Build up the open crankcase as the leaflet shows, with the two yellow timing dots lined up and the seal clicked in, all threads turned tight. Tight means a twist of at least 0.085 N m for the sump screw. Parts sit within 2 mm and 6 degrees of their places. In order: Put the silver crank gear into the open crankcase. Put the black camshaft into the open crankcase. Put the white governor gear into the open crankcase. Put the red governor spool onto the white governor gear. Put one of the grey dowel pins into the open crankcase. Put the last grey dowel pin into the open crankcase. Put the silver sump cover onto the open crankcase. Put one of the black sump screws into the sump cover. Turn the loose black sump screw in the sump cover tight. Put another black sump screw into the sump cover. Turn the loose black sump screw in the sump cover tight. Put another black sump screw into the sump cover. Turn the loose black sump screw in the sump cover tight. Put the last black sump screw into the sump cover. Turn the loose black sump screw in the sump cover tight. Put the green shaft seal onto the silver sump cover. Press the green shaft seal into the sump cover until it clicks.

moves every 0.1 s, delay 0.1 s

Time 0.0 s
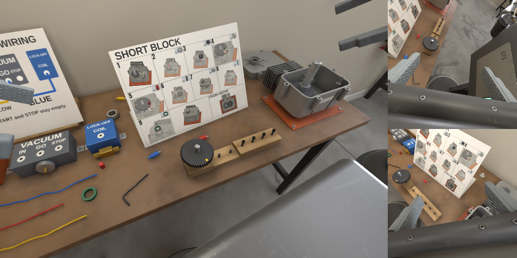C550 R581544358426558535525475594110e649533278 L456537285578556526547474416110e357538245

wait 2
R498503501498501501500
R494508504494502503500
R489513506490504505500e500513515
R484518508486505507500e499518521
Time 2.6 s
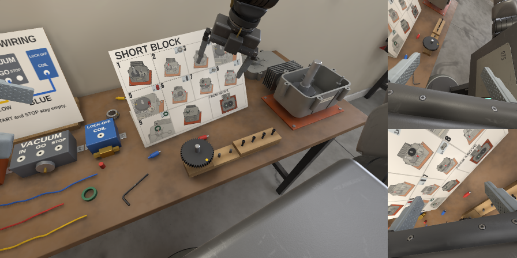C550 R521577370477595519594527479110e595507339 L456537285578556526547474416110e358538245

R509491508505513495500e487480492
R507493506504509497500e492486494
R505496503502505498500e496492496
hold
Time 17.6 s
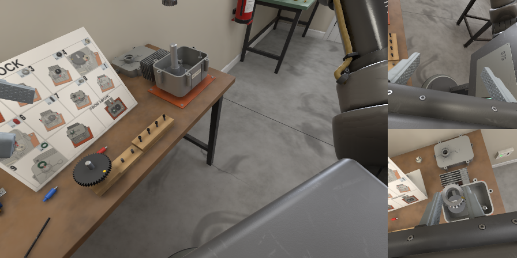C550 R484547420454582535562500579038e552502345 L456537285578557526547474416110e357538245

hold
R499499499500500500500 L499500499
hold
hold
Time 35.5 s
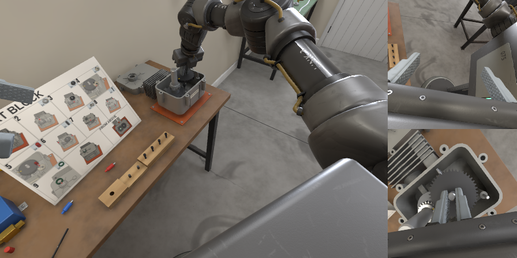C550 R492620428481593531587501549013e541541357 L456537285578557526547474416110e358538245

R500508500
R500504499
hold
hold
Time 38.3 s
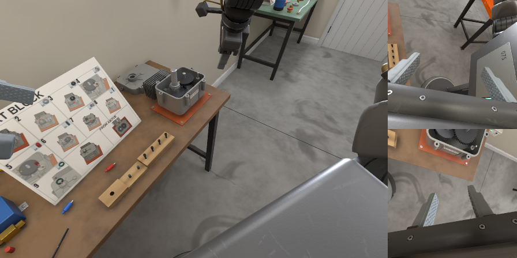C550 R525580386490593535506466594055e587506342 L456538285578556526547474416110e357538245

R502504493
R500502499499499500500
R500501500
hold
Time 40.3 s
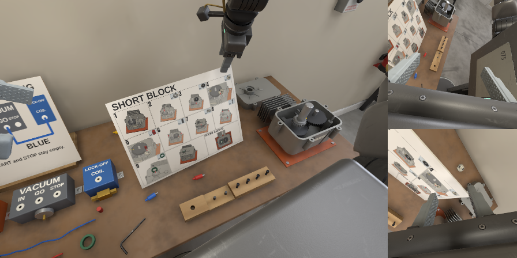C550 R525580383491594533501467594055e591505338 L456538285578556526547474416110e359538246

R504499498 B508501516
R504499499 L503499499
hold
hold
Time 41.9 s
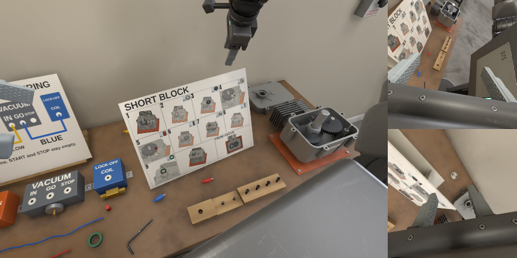C550 R531577390492594534503466594055e590505340 L456537285578556526547474416110e358538246

R533510555503505498500
R532524552501504501500
R529537544499503504500
R530548530496503509500e518542511
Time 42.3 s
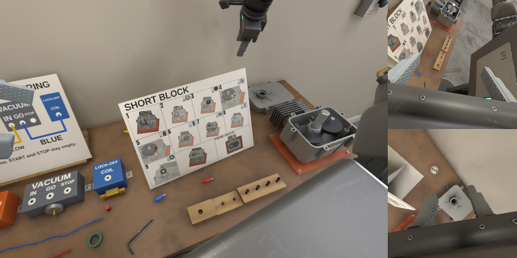C550 R544584412494593536508465593055e591511343 L456537285578556526547474416110e358538245

R531555517492503513500e526550507
R532560509490503516500
R528560504489502517500
R517560499488501518500
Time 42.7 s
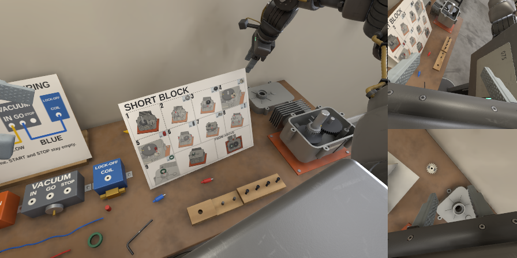C550 R557608418478594524518479596055e598530347 L456538285578557526547474416110e357538245

R504560496488501517500
R482553494491500513500
R462545492495498510500
R453533492498497506500
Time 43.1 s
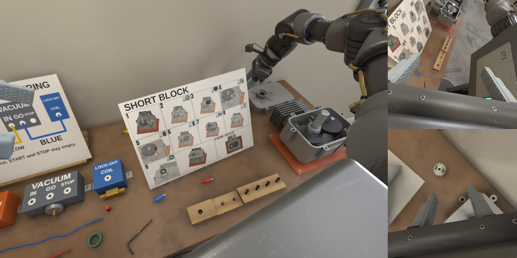C550 R554632417457590510520499598055e598547349 L456537285578557526547474416110e357538245

R455524493
R466516495501499501500
R481511497
R493505499
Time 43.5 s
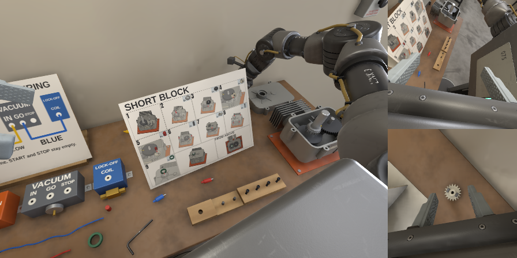C550 R539642415454588508518500598055e591555353 L456538285578556526547474416110e358538245

R498502499500499500500
hold
R500499500500500500500
R500499500
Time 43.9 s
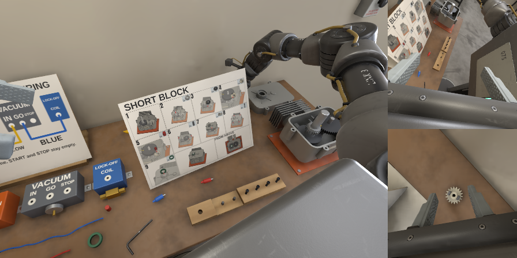C550 R537643414454588508517500599055e590556353 L456538285578557526547474416110e357538245

hold
R500504500
R499510499
R498516499
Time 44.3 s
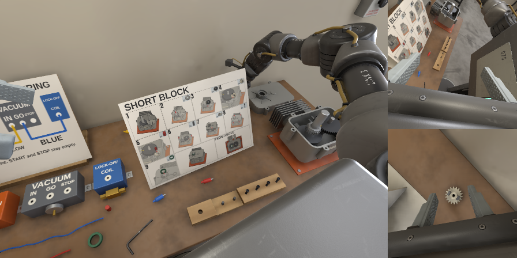C550 R537644415454588508517500598055e590556353 L456538285578557526547474416110e357538245

R499520499
R500520499
R500517500
R500511500
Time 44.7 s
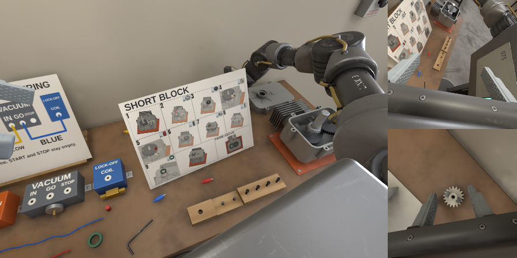C550 R537652414454588508517500598055e588561353 L456538285578557526547474416110e357538245

hold
hold
hold
R500500500500500500460
R500500500500500500460
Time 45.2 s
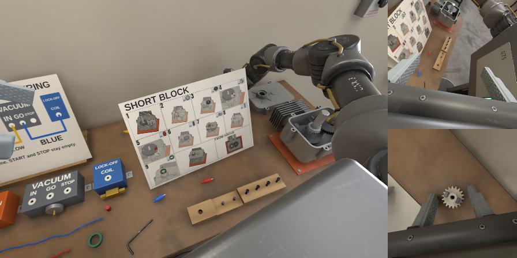C550 R537654414454588508517500598055e587563354 L456538285578556526547474416110e357538245

R500500499500500500460
R500500499500500500460
R500499500500500500461
hold
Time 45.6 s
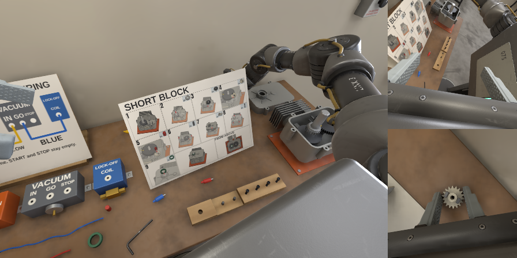C550 R537654414454588508517500598038e587563353 L456538285578557526547474416110e357538245

R499499500
R499493500
R502485500
R512478501500499500500
R523473501
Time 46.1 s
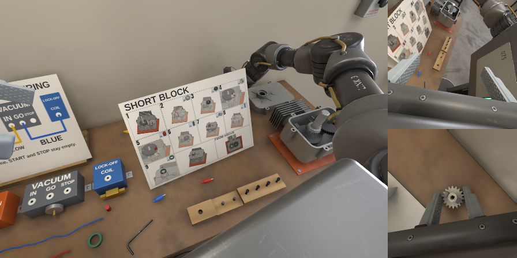C550 R537651414454588508517500598038e588561353 L456538285578557526547474416110e358538245

R534466502500498501500
R540460503500497500500
R535453503
R523447501
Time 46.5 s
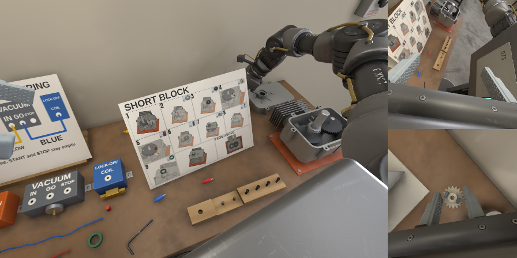C550 R550637415453588507514500599038e596552351 L456538285578556526547474416110e357538245

R505443498499501500500
R487442496499502500500
R474445493500504500500
R465448491500504500500e499472495
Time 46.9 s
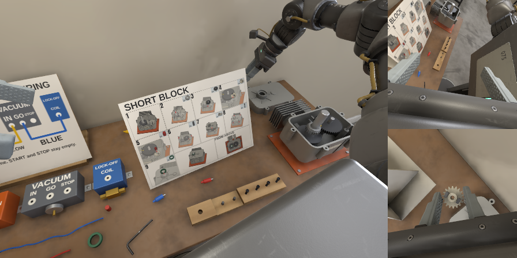C550 R554613415453588508516500599038e600539348 L456538285578557526547474416110e357538245

R461453487499504500500
R459456483499504500500
R459459478500503500500
R461462471500502500500
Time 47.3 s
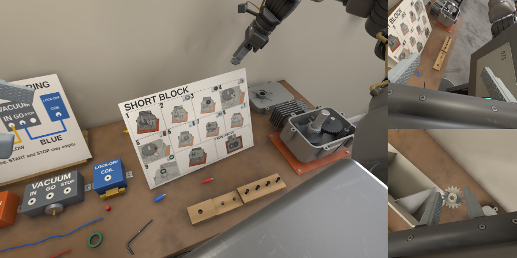C550 R538592409454588510522500597038e599529346 L456537285578556526547474416110e357538245

R468470461
R475477451500498500500
R485488444500496500500
R495499440499494500500
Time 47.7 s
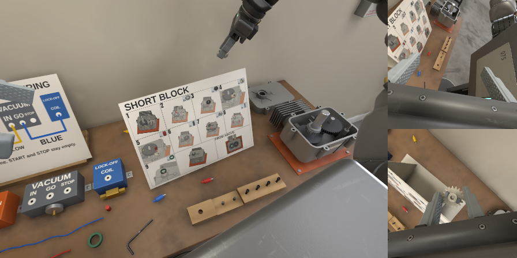C550 R524579393454588512524499597038e601523343 L456537285578556526547474416110e358538245

R503511439499492501500e528509485
R508520442499491501500
R511530446499490500500
R513538451499489500500
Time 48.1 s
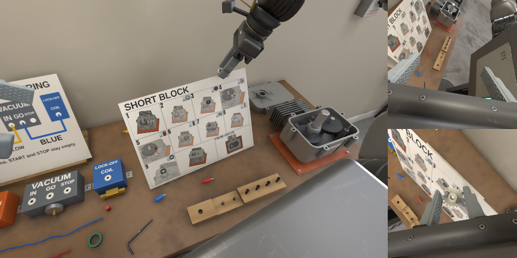C550 R523582368453588508514499599038e612527338 L456537285578556526547474416110e357538245

R513545459498488500500
R513551468499488500500
R511551478499491500500
R509548485500493501500e508518495
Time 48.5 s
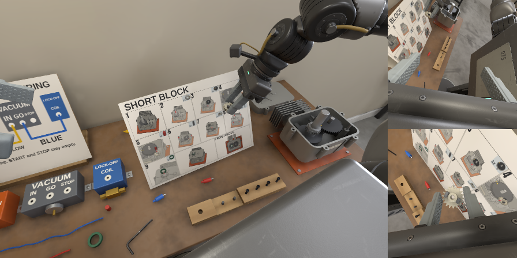C550 R528601350453588499497499600038e620538334 L456537285578556526547474416110e357538245

R505536492500496501500e503511498
R502522496500498500500e500508501
R501510498
hold
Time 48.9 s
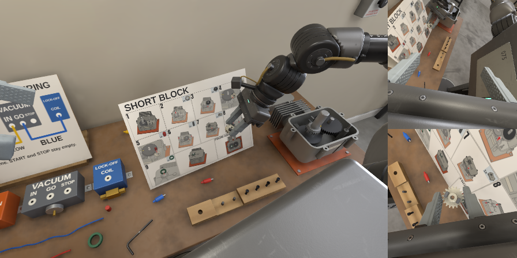C550 R531617346453588495490500600038e622544333 L456538285578557526547474416110e357539245

hold
hold
R500496500 L500496500
R500490500e500489500 L500489500e500490500
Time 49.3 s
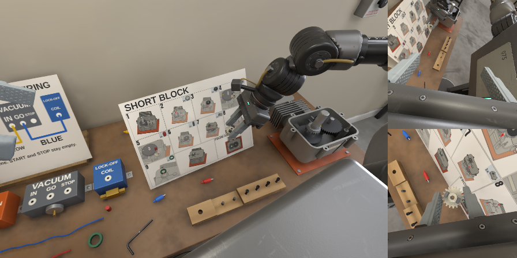C550 R531618345453588495490500599038e622544333 L456538285578557526547474416110e357539245

R500482500e500481500 L500482499e500482500
R500476500e500477500 L500477499e500477500
R500473500e501476499 L500473499e501474501
R500474500e500477499 L500474500e501475501
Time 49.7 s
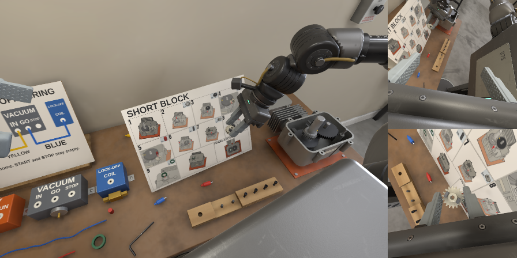C550 R531616346453588495490500599038e622545333 L456536285578557526547474416110e358539245

R500477500e500478500 L500478500e500478500
R500478500e500478500 L500478500e500478500
R500478500e500478500 L500478500e500478500
R500478500e500478500 L500478500e500478500
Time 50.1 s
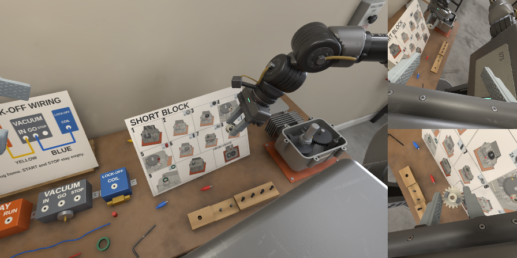C550 R531616346453588495490500599038e622545332 L456536285578557526547474416110e358538245

R500479500e500478500 L500479500e500479500
R500480499e500480500 L500480500e500480500
R500481500e500480500 L500482500e500481500
R500486500e499481501 L500486500e499484499
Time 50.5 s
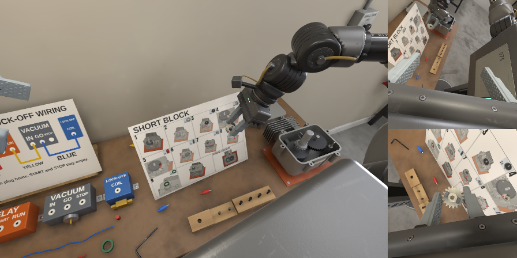C550 R531616345453588495490500599038e622544333 L456536285578557526547474416110e358538245

R499493500e500489501 L500492500
hold
R500499500
L500499500
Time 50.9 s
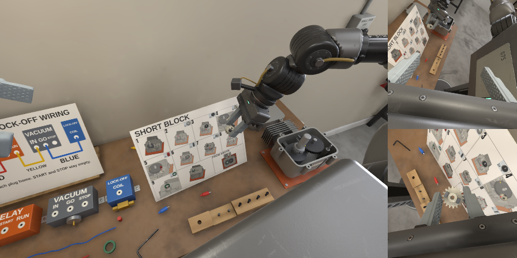C550 R531617346453588495490500599038e622543333 L456537285578557526547474416110e358538245

hold
hold
B494500493
B480500477
R502499498 B466501459
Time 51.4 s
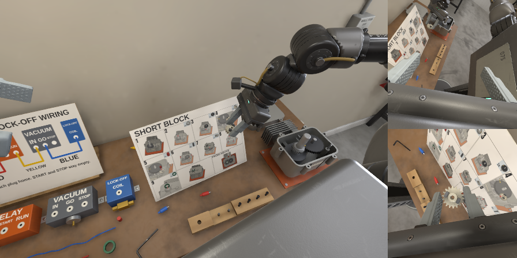C550 R531617345453588495490500599038e623543332 L456537285578556526547474416110e358537245

B458502450
R507497494501501501500 L508497493 B458502451
B467501464
B483500483
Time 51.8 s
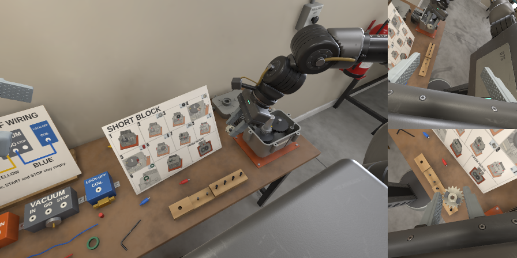C550 R531617346452588496490500600038e621544333 L456536285578557526547474416110e356538246

R490502506 L488503507
hold
hold
hold
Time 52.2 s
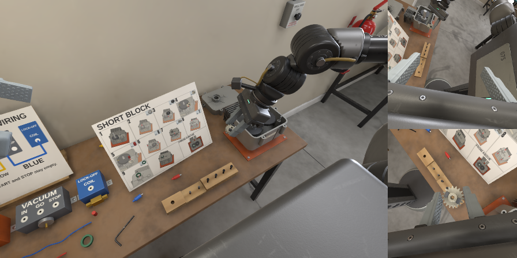C550 R531617345453588496491500600038e623543332 L456537285578556526547474416110e359537245

hold
hold
hold
hold
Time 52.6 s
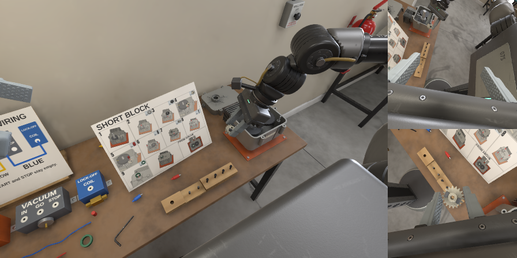C550 R531616346452588496491499600038e621543334 L456536285578557526547474416110e356538246

hold
R500501501500503500500
R499505502500506500500
R496520506500511500500
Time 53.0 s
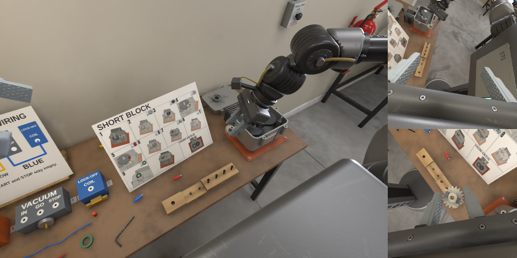C550 R531617346453588496492500600038e623543332 L456537285578556526547474416110e358538245

R492536511500516500500
R490548515500519500500
R491556518500522500500
R491559516500524501500e478525517
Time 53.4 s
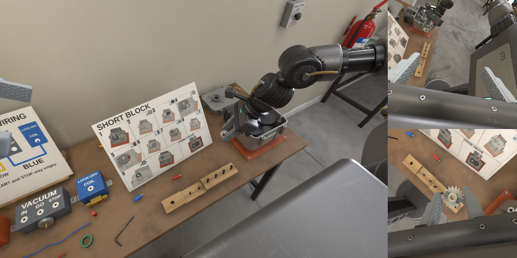C550 R528631350454588506513500599038e618548337 L456537285578557526547474416110e358537245

R490559514501524501500e472528518
R490558514501524500500e469531518
R492557517500524500500
R500550522500520500500
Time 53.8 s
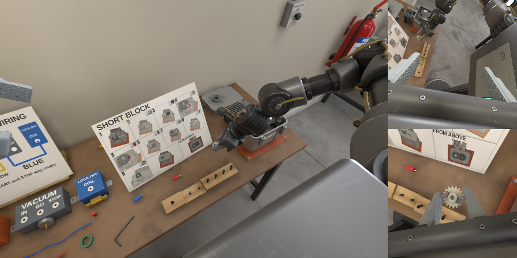C550 R523656357458588522547500588038e606560345 L456537285578557526547474416110e357538245

R509542524500515500500
R510529518501509500500
R506518509501504500500
R503509504501502500500
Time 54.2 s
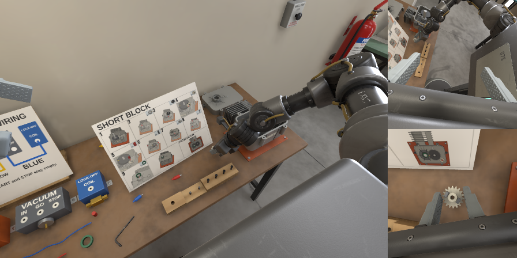C550 R525674366464588530566501576038e599571347 L456537285578557526547474416110e358537245

hold
hold
hold
R500504500
